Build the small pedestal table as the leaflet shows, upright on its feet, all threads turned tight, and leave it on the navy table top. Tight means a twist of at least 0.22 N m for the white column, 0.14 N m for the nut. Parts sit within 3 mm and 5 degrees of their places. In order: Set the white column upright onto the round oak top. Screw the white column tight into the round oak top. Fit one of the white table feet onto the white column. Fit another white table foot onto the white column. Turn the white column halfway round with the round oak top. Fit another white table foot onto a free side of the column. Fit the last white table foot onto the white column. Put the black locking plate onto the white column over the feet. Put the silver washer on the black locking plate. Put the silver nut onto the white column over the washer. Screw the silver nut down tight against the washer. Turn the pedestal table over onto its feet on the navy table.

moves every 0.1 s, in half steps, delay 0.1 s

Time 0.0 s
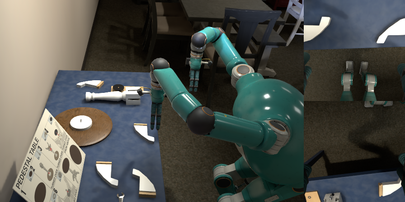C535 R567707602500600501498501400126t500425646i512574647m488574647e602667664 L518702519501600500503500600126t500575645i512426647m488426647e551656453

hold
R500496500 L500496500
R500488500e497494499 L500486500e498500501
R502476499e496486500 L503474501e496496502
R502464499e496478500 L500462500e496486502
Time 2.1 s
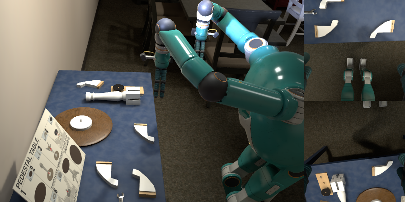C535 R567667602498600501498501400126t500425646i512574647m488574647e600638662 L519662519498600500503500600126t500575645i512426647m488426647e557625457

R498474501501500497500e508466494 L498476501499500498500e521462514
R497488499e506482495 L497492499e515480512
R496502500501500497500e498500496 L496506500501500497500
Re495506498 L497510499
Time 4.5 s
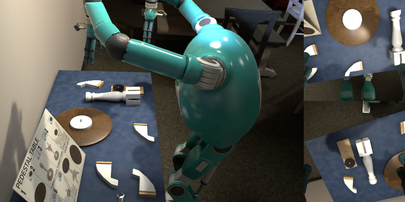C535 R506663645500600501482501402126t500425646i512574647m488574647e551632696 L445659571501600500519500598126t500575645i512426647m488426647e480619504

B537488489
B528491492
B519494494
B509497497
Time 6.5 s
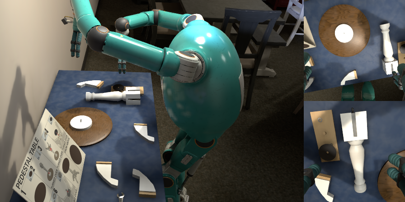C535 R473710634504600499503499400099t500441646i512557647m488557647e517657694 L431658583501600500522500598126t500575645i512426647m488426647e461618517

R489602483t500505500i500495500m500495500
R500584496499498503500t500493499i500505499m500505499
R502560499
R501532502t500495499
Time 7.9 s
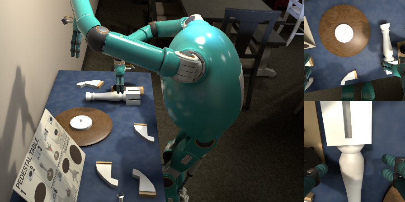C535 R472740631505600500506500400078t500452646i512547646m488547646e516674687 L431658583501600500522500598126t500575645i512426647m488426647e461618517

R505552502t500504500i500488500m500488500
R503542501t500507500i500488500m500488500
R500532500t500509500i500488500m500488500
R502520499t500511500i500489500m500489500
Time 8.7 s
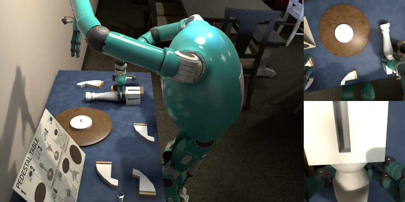C535 R474754632504600500506500400046t500466646i512530647m488528647e518680686 L431658583501600500522500598126t500575645i512426647m488426647e461618517

Rt500523493i500475493m500477493
Rt500523493
Rt500524493
hold
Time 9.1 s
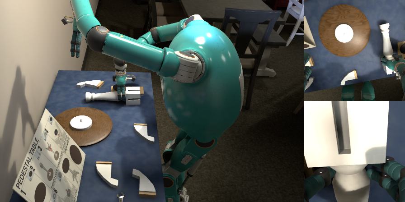C535 R474754631505600500506500400043t500467645i512527646m488526646e518680685 L431658583501600500522500598126t500575645i512426647m488426647e461618517

hold
R499472503 L489490479500486504500t500492500i500508500m500509500
R499440503e489466514 L478482457498468510500t500488500i500512500m500512500
R495404496496502500500 L468484438499450512500t500489500i500511500m500511500
R498388492487506496500 L461500428501436511500t500491500i500511500m500511500
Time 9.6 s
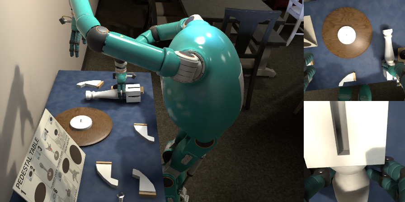C535 R474748632504600500506500400043t500466645i512527646m488525646e517677687 L428656579497600500511501599117t500568646i512434647m488434647e461617514

R492398484464518491500 L455524431503428510500t500493500i500510500m500509500
R487422475444530486500 L460550440505424506500t500494500i500504500m500504500
R482444473434538480500 L472554440505424504500t500495500i500504500m500503500
R476450472431542479500 L487544435505424504500t500499501i500504500m500505500
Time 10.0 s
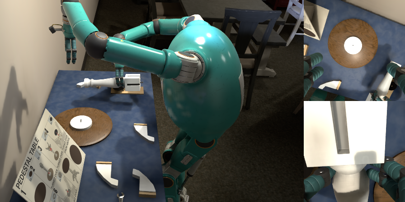C535 R472726627510594468488469406043t500466645i512526646m488525646e523671694 L418663562491600498452497588095t500557646i512445647m488445647e462620499

R474456466434544476500 L500542430503424501500t500502500i500502500m500502500
R473460460434542471500 L511544429503424496500t500500499
R468464456434542469500 L514546427505428493500t500489500i500508500m500507500
R464466451436542468500t500526492i500481494m500482494 L514546427506436490500t500497500i500499500m500499500
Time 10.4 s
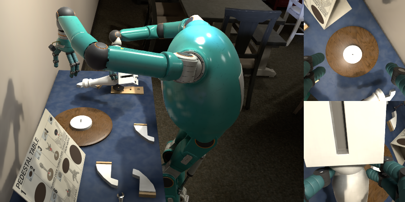C535 R467717620508569428457437436043t500465645i512526646m488524646e528678694 L418671549492600496415496553092t500557646i512447647m488447647e464623490

R458464441438546467500 L513534437509448491500i500498500
R451460431443548464500e516558465 L511522452508462494500t500503499
R446456425452550459500e505544466 L508510471504480498500t500502499
R439454421460552453500e496530471
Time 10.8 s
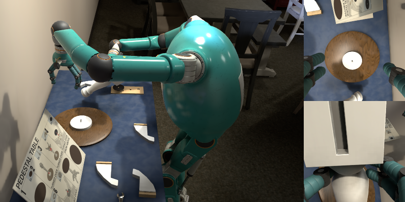C535 R456709607490528405426434488043t500465645i512526646m488524646e531692687 L421679535500600500401500515089t500553646i512448647m488447647e468627477

R440452418463550445500e484512477
R442450417462546443500e464492482
R438450415462542448500
R435456412463538454500
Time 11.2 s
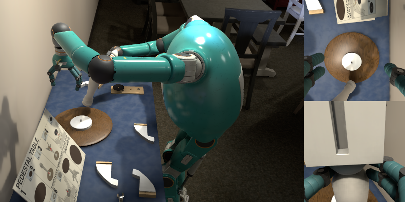C535 R442698590461509409411472536043t500465645i512526646m488524646e527695681 L421679534500600500401500513090t500554645i512447647m488447647e469627476

R436472416473530473500
R444496425485522492500
R466524452493512499500
R490538480498504501500
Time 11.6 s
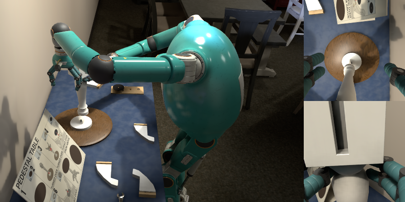C535 R427693572441501419419502559043t500465645i512526646m488524646e512690672 L421679534500600500401500513090t500554645i512447647m488447647e469627476

R501530497
hold
R501498497
hold
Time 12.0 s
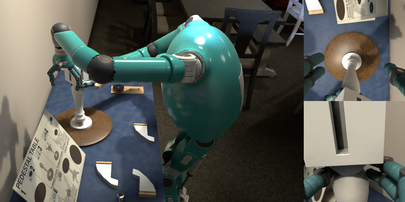C535 R425699570440500420420502560043t500465645i512526646m488524646e515697666 L422679534500600500401500513090t500554645i512447647m488447647e469627476

hold
hold
hold
R502496499
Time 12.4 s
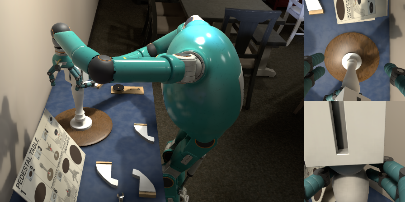C535 R425699570440500420420502560043t500465645i512526646m488524646e515697666 L421679534500600500401500513090t500554645i512447647m488447647e469627476

hold
hold
hold
R502504508
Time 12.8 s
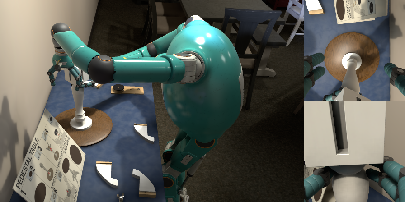C535 R425699570440500420420502560043t500465645i512526646m488524646e514696666 L421679534500600500401500513090t500554645i512447647m488447647e469627476

R503508514498500501500
R501508515
R501504511
R503502505
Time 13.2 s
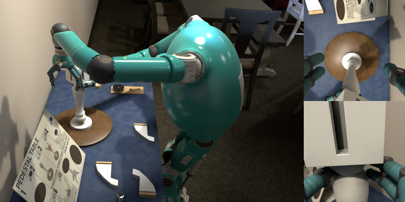C535 R426701573440500420420502560043t500465645i512526646m488524646e517700665 L422679534500600500401500513090t500554645i512447647m488447647e469627476

L502500499
R500496500
hold
R500498500
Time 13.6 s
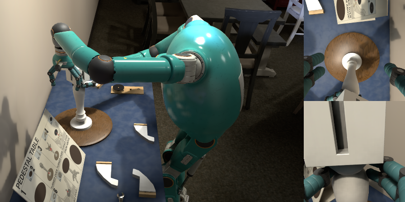C535 R426701573440500420420502560043t500465645i512526646m488524646e518701665 L422679534500600500401500513090t500554645i512447647m488447647e469627476

hold
hold
R500500500
hold
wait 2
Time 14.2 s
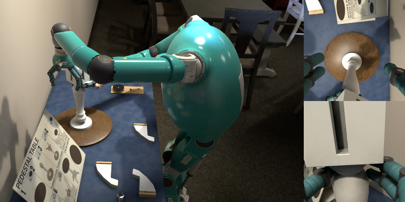C535 R426701573440500420420502560043t500465645i512526646m488524646e518701665 L422679534500600500401500513090t500554645i512447647m488447647e469627476

hold
R500500500
R500502500
R501504502497500499500
R501504502
R500504500
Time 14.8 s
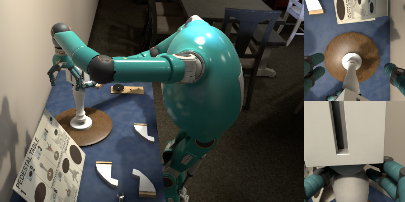C535 R426702573440499420420503560043t500465645i512526646m488524646e519702664 L422679534500600500401500513090t500554645i512447647m488447647e469627476

R499502498
R500506500
R500508500
R500510500
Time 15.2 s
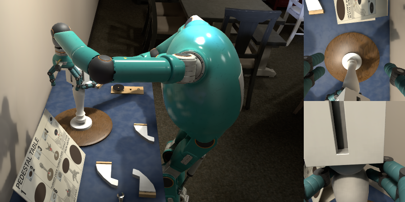C535 R426703573440499420420503560043t500465645i512526646m488524646e520704663 L422679534500600500401500513090t500554645i512447647m488447647e469627476

R500514500502500499500
R501516502
hold
hold
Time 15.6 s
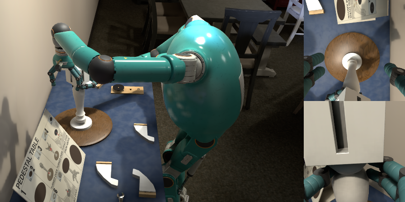C535 R426703573440498420420503560043t500466645i512526646m488525646e520704662 L422679534500600500401500513090t500554645i512447647m488447647e469627476

hold
R501508502502500499500
R501500502500500500500
R501494502
R501488502
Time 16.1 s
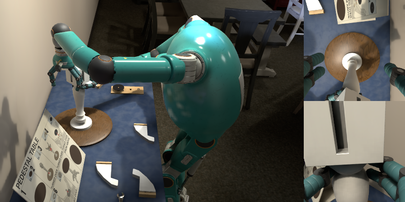C535 R426703573440498420420503560042t500466645i512526646m488525646e521704662 L422680534500600500401500513090t500554645i512447647m488447647e469627476

R501486502
hold
hold
hold
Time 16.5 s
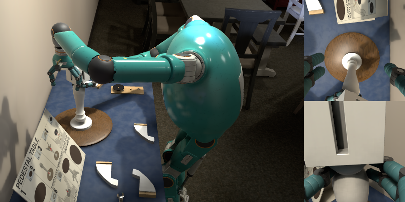C535 R426701574440498420420503560042t500466645i512526646m488525646e520703664 L422679534500600500401500513090t500554645i512447647m488447647e469627476

hold
R499498498502500499500
R499500498
R500502500
R502504499
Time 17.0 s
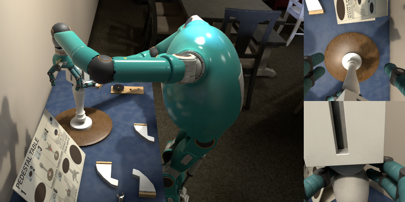C535 R426701573440499420420502560042t500466645i512526646m488525646e519702664 L422679534500600500401500513090t500554645i512447647m488447647e469627476

R500504500
R500504500
R500506500
R500506500
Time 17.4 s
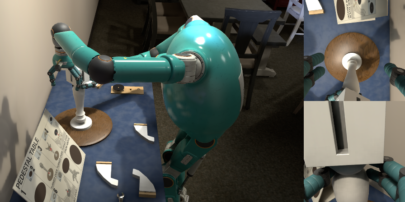C535 R426703573440499420420502560042t500466645i512526646m488525646e520703663 L422679534500600500401500513090t500554645i512447647m488447647e469627476

R500508500
R502506499
R502506499
R500504500
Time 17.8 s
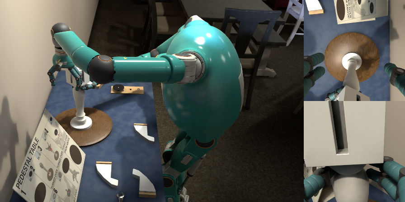C535 R426705573440499420420502560042t500466645i512526646m488525646e521705662 L422679534500600500401500513090t500554645i512447647m488447647e469627476

hold
hold
R498502501t500513497i500490498m500490498 L502492526500504500500t500508500i500492499m500492499
Rt500500499i500499500m500499500 L502480553500510500500t500513501i500486500m500486500e483486538
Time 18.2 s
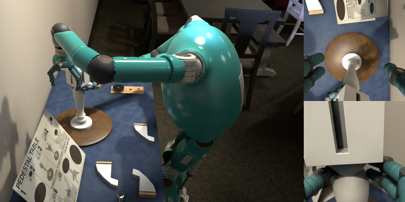C535 R426705573440499420420502560042t500466645i512526646m488525646e521705661 L422679534500600500401500513090t500554645i512447647m488447647e469627476

R501502502t500499500i500502500m500502500 L504468579500514500500t500511500
Rt500498500i500503500m500503500 L509460597499518498500t500507500
Rt500498500i500504500m500504500 L514456605499520498500
Rt500493500i500511500m500512500 L515458607502518499500
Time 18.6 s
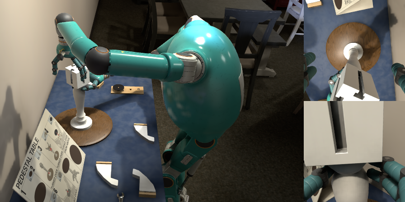C535 R426705573439499420420502560048t500462645i512528647m488527646e521705661 L423673550500600499403500523116t500567646i512434647m488433647e464624489

Rt500483500i500519500m500520500 L514472598501516502500
Rt500482500i500522500m500522500 L512490581501514502500
R500500500t500490500m500516500 L508518546501510502500
R502500504t500498500 L503538514
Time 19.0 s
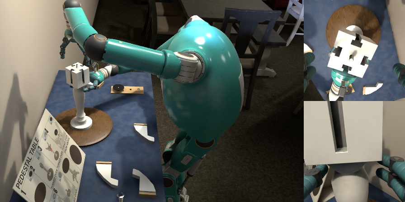C535 R426705574439499420420502560080t500448646i512545647m488544647e521705661 L426667571500600500406500535118t500568646i512433647m488433647e460621506

R515500521 L500530500
R534500545502500499500e531494547
R551506573504496498500e549488569
R560514586509490495500e555480577 L501500502
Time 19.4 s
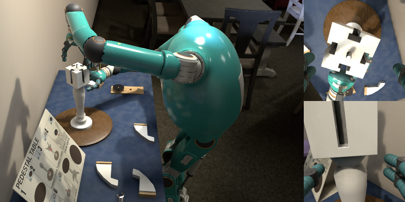C535 R429705578439500420420502561090t500446646i512553647m488553647e525705667 L426672573500600500407500537118t500568646i512433647m488433647e460624507

R545536569528476484500e508440581
R523554544548462471500e447396568
R511564526560468460500
R510566515565482455500
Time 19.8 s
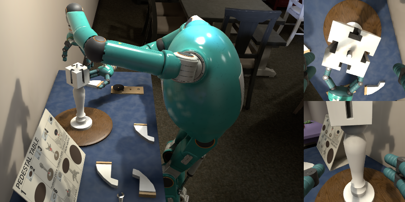C535 R440715593459530414410503543090t500446646i512553647m488553647e521684685 L427672573499600500407499537118t500568646i512433647m488433647e460624507

R513564507557502462500
R514558497547518474500e438418485
R516558492540524477500e455464474
R519564488532532484500e475508468
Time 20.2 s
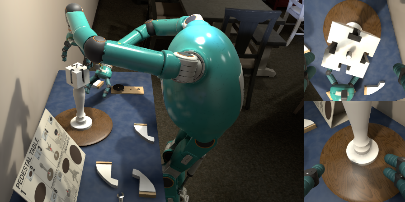C535 R443728593470566431412509547090t500446646i512553647m488553647e509668684 L426672573500600500407500537118t500568646i512433647m488433647e460624507

R520572483525538492500e492544466
R519572481520540499500e503566462
R517566485514538502500e511574465
R510550488509530504500e516564469
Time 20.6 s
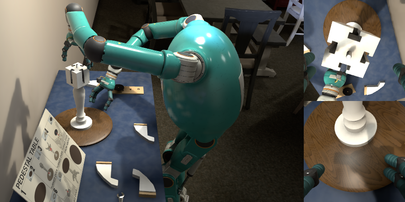C535 R448744591462581455428504569090t500446646i512553647m488553647e507676677 L427672573500600500407500537118t500568646i512433647m488433647e460624507

R506528495505516504500e511536483
R502506499501506502500
R500500500
hold
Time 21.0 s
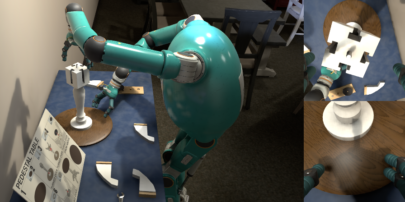C535 R449751590455582465439500579090t500446646i512553647m488553647e509684673 L427672573499600500407499537118t500568646i512433647m488433647e460624507

hold
R500502500 L502500499
R500508500 L515502490499500498500
R500514500 L527508482
R500516500 L523520488
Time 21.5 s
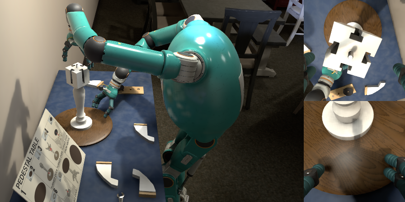C535 R449752590455582465439500579090t500446646i512553647m488553647e509684673 L428672573500600500407500537118t500568646i512433647m488433647e460624506

R500516500 L516528501
R500512500 L519524511
R500508500 L526512520
R500506500 L540504525
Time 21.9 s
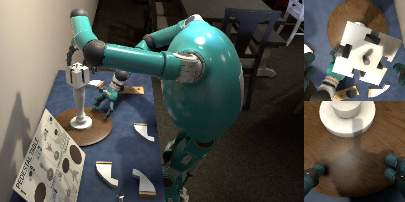C535 R449755590455582465439500579090t500446646i512553647m488553647e510686672 L433677572500600500407500537118t500568646i512433647m488433647e460626503

R500508500 L553502524
L569500507
L578500485
L570500457t500498500e513488446
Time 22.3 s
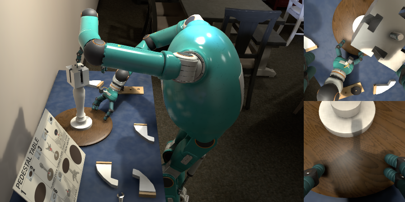C535 R449755590454582465439499579090t500446646i512553647m488553646e510687672 L444678576500600500407500537119t500570645i512433647m488433647e460625503

L555500436502498499500
Rm500501500 L527500421t500498500
L501500414
L469500422
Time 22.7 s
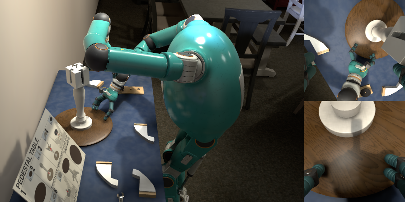C535 R449755590454582465439499579090t500446646i512553647m488553646e510687672 L456678563500600501407499536117t500568645i512433647m488433647e464624489

R501506502 L444500434
Rm500500501 L425500460t500501500
L416500485
L417500518t500503500
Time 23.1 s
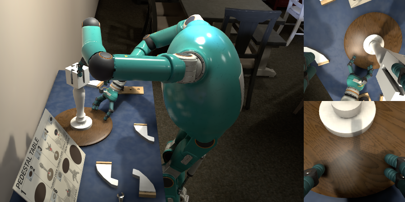C535 R449755589454582465439499579090t500446646i512553647m488553646e510687672 L446678549500600501407500536115t500566646i512433647m488433647e468625478

L426502545498498501500
L447502568t500503500
L470500583t500502499
L504500586e482492574
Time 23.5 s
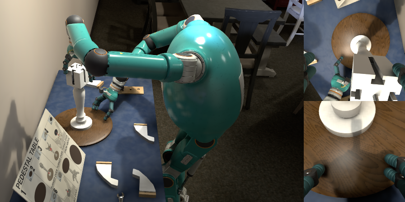C535 R449755590454582465439499579090t500446646i512553647m488553646e510687672 L430678560501600500406501535118t500569646i512433647m488433647e461627495

L532500580
Rm500501501 L557498563
L574500543t500499500
L582500512
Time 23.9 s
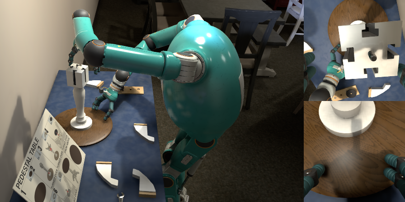C535 R449755590454582465439499579090t500446646i512553647m488553647e510687672 L436678574500600500406500535120t500570645i512433647m488433647e460626504

L583500482t500498501
L568500454t500497501
L550500431
L521500417t500497501
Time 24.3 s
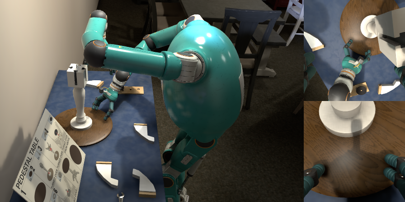C535 R449755590454582465439499579090t500446646i512553647m488553647e510687672 L453678572499600500407500536120t500570645i512433647m488433647e461624497

L495500415
Rm500501500 L463502424499498498500
L439502439
L421502464
